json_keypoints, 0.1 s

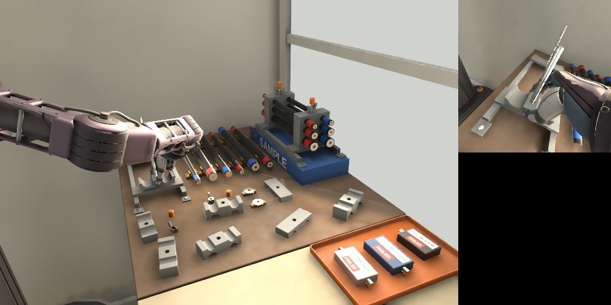R 429 -51 54, -40 -1 -92, 0 100 -1, 31, tips 13 17 104, 20 61 105, 6 61 105, -9 36 47, -18 35 43. Base. Camera 365 -908 529, 28 85 -44, 94 -34 -7
{"arm": {"points": [476.2, -49.9, 164.1, 428.6, -76.0, 54.1, 428.6, -25.0, 53.8], "thumb": [12.8, 17.0, 104.3], "index": [19.9, 60.6, 105.4], "middle": [5.6, 60.7, 105.1], "ring": [-8.8, 35.9, 47.1], "little": [-18.3, 34.7, 43.1]}, "base": [0.0, 0.0, 0.000]}

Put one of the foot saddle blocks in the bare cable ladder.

{"arm": {"points": [476.0, -49.9, 158.6, 428.8, -69.3, 48.4, 428.8, -32.0, 48.2], "thumb": [13.3, 18.9, 103.8], "index": [19.9, 60.0, 104.9], "middle": [5.5, 60.2, 104.6], "ring": [-9.0, 36.1, 47.0], "little": [-17.9, 34.7, 43.1]}, "base": [0.2, 0.0, 0.000]}
